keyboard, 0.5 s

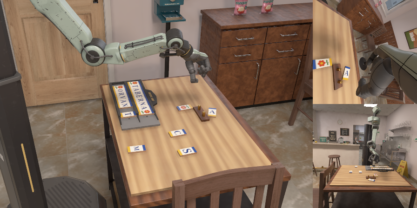R 214 743 1429, 34 91 -24, 56 1 83, 32, tips 21 21 130, 21 91 132, 8 53 89, -14 48 80. Base. Camera 944, 1 52 85, 100 -1 0

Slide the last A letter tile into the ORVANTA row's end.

> d53 r20 w9 k1 q21
